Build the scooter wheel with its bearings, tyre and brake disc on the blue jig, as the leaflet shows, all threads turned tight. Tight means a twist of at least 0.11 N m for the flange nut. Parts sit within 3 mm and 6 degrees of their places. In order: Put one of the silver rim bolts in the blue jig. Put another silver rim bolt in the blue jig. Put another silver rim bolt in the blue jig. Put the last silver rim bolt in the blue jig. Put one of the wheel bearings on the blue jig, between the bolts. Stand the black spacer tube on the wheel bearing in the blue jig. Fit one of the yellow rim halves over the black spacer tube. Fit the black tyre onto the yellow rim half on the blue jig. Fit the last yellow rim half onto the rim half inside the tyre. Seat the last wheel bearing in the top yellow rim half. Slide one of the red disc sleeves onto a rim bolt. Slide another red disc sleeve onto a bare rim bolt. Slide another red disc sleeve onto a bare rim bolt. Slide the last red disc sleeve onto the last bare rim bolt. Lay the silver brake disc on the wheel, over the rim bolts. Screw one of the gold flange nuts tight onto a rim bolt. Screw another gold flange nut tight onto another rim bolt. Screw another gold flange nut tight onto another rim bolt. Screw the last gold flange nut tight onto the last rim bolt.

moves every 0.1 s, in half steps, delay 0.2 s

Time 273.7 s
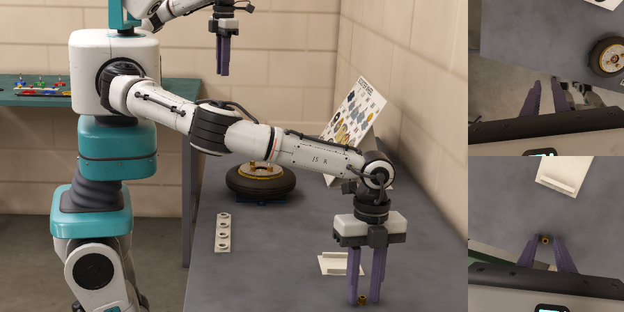C518 R563663522500600500598500521025e490578525 L489592741500600500540500408024e428553774

hold
hold
R499464502
R499428502
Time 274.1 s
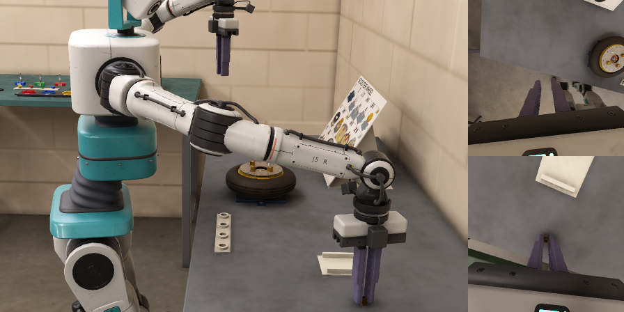C518 R563663522500600500598500521012e490578525 L489592741500600500540500408024e428553774

R499406502
R498402506500498500500
R494406525499490502500e493466496 Le500502500
R487418551499478502500e493468496
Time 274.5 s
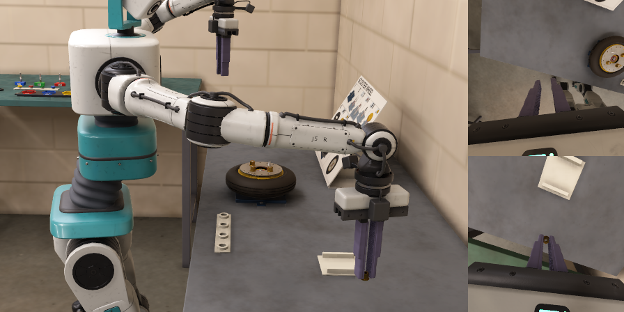C518 R563644522501600500598499521012e487573522 L489592741500600500540500408024e428553774

R478448583500466500500
R472480605502456501500
R471496617501452503500
R472500619501450503500
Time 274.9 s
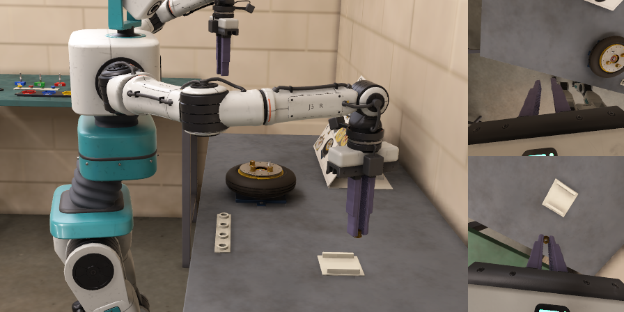C518 R558631539501600499590499544012e485568521 L489592741500600500540500408024e428553774

R469500620502450501500e519496514
R469502620502450501500e522488521
R470502618502450501500e531490529
R471500617502452501500
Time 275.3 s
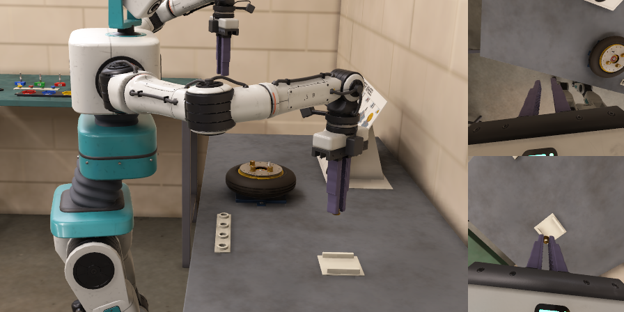C518 R552632566501600499566500575012e489567524 L489592741500600500540500408024e428553774

R470500618502452501500
R470502618502452501500
R470500618502450501500e542492553
R471500617502450501500e545488564
